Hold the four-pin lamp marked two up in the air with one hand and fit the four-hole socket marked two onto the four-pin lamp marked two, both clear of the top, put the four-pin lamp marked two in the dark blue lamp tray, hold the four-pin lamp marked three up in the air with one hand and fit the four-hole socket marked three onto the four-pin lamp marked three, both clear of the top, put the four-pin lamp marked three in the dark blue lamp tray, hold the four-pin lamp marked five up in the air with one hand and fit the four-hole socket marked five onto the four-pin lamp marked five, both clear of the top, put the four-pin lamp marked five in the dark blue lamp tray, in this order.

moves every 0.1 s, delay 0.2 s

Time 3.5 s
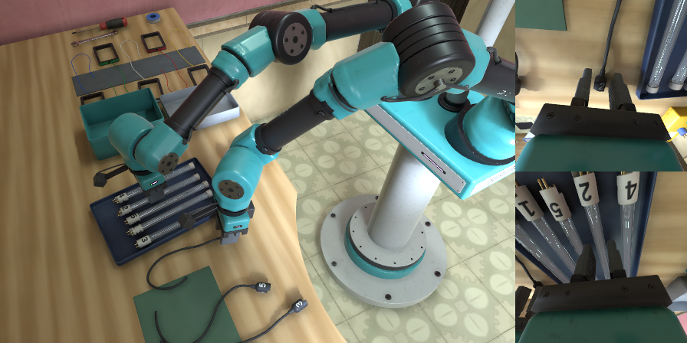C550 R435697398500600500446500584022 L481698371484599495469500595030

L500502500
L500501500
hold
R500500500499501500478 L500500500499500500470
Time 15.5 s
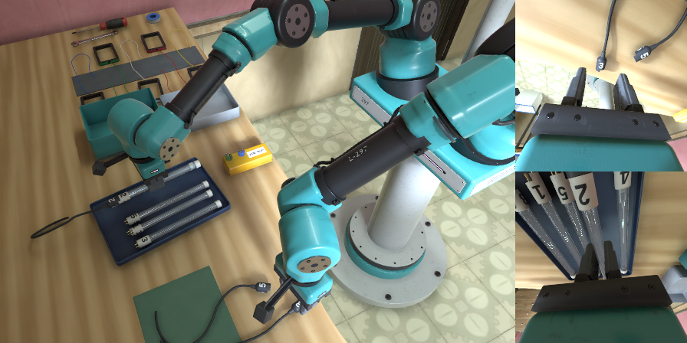C550 R437688399500600499446501584013 L518684329500600500442500581046

R500505499
R500508500
R500511500
R500514500499501500500
R500515500
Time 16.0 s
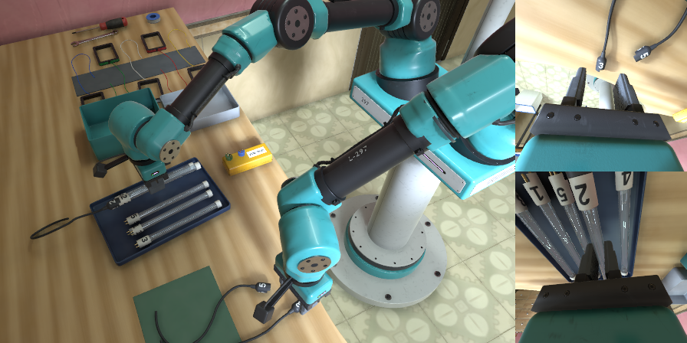C550 R437690399501600499446501584013 L518684329500600500442500581046

R500513500
R500511500
R499508500
R500507500
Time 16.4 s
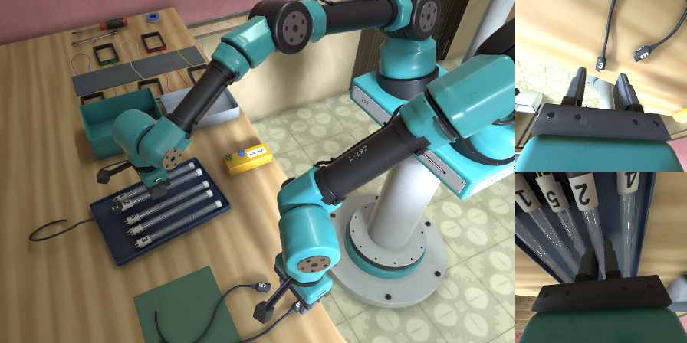C550 R437696399501600498446502584013 L518684329500600500442500581046

R500505500
R500503500
R500502500501500499500
R500501500501500499510
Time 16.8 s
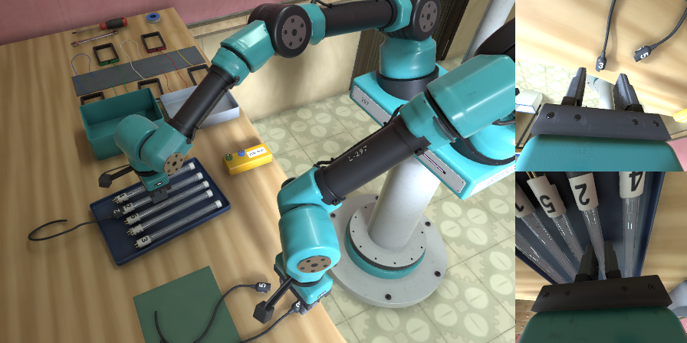C550 R437699399500600498446502584013 L518684329500600500442500581046

R501501501500500499506
hold
R500500500
hold
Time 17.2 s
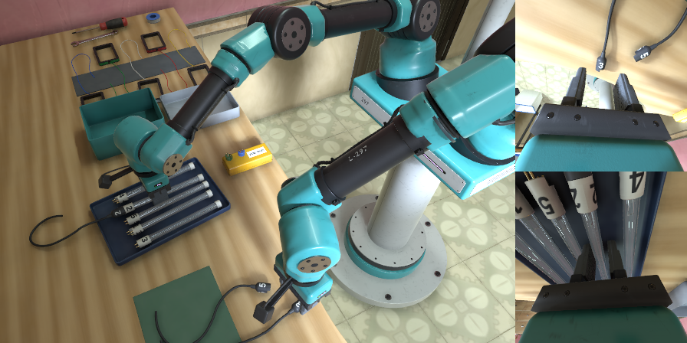C550 R437700399501600498446502584022 L518684329500600500442500581046

hold
hold
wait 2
R500497500 L500505500
R500494500 L500510500
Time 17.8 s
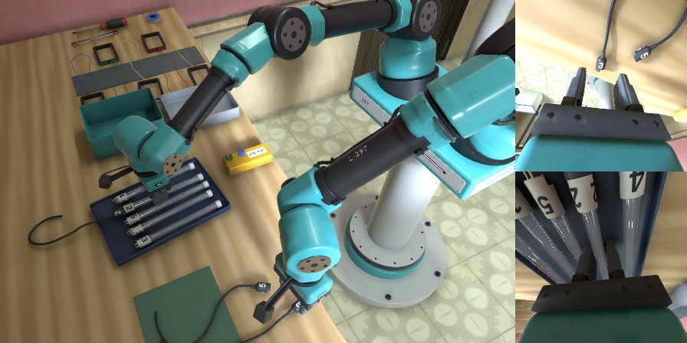C550 R437700399501600498446502584019 L518684329500600500442500581046

R501490499 L500513500
R503487497 L500513500499499500500
R507483490501499501500 L500513500
R512482482501499501527 L500511501500500500500
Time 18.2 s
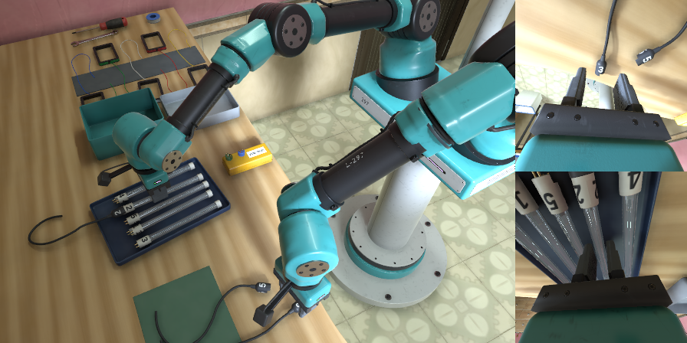C550 R437697399501600498446502584019 L518688329500600500441500581046

R517486472 L501506500
R521492466501499500500
R522498465
R517501471
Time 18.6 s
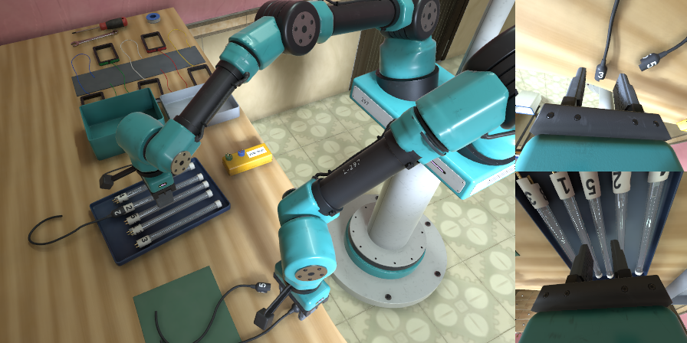C550 R443690390500600499445501584035 L518692329500600500441500581046

R512504478500500501500
R507504487
R503503494
hold
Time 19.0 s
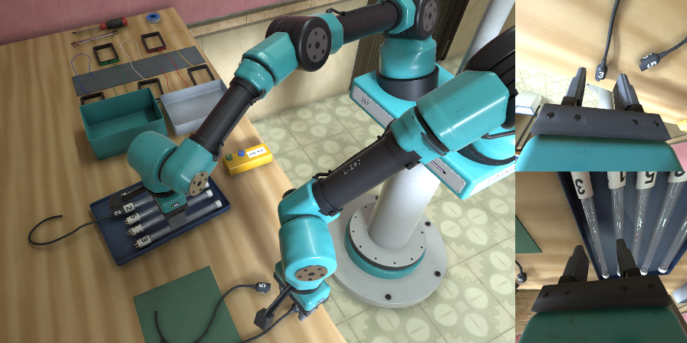C550 R450691378499600500445499583046 L518692329500600500441500581046

hold
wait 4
R498501498499500501474 L499502500500500500484
R495502497498500503500 L498504500
R493504496497500506500 L498507500
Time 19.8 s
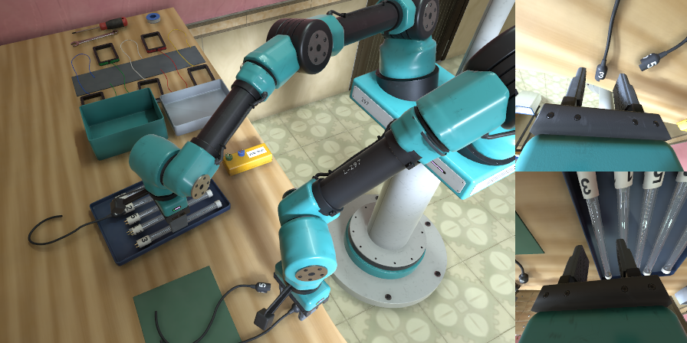C550 R450691377499600500445500583046 L518692329500600500441500581046

R491506495495500507500 L499509500500501500500
R492509495495500507500 L499512500
R494511497496501507500 L499514500
R497511498497501504500 L499514500
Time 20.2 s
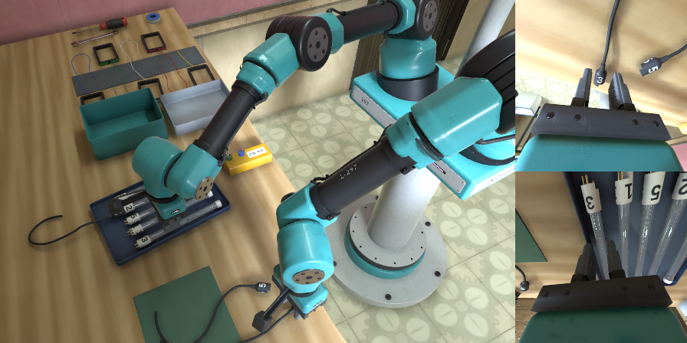C550 R447693375491599494445500583020 L518695329500600500442500581030

R499511499498500501500 L500511501
R500509500 L500508501
R500505500 L500505500
R500502500 L500503499
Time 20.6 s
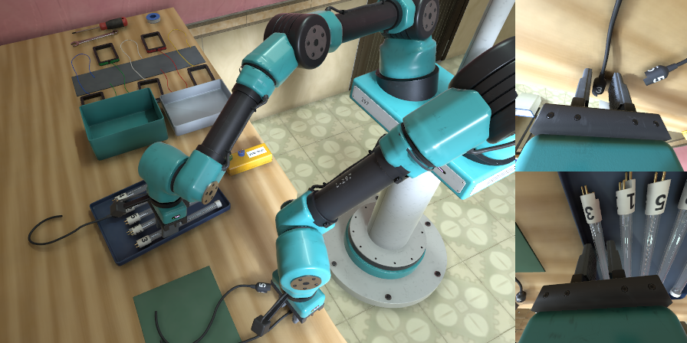C550 R446698375486599491445500584020 L517701329500600500442500581030

R500501500
hold
R500500500500500501480 L500499500501500500470
hold
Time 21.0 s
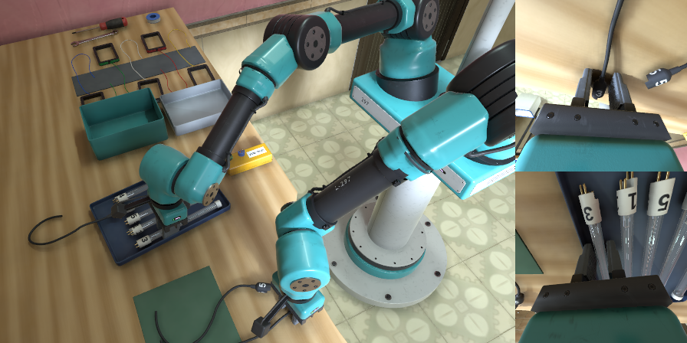C550 R446699375486599491445500584020 L517702329500600500442500581030

R500499500500500500500
hold
R500500500
hold
